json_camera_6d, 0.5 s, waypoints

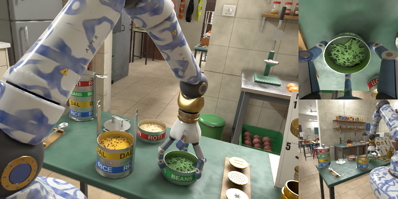R 96 193 719, -9 93 37, -67 -33 67, 105, tips 0 -64 147, 51 29 147, -51 28 147. Base. Camera 474, 9 -93 -37
{"arm": {"position": [0.096, 0.193, 0.719], "rotation": [-0.741, 0.186, -0.645, -0.665, -0.327, 0.671], "gripper": 0.105, "thumb": [0.000, -0.064, 0.147], "index": [0.051, 0.029, 0.147], "middle": [-0.051, 0.028, 0.147]}, "base": [0.000, 0.000, 0.000]}

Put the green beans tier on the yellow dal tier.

{"arm": {"position": [0.095, 0.148, 0.701], "rotation": [-0.752, 0.183, -0.634, -0.655, -0.326, 0.682], "gripper": 0.090, "thumb": [0.000, -0.053, 0.148], "index": [0.032, 0.019, 0.145], "middle": [-0.033, 0.020, 0.145]}, "base": [0.000, 0.000, 0.000]}
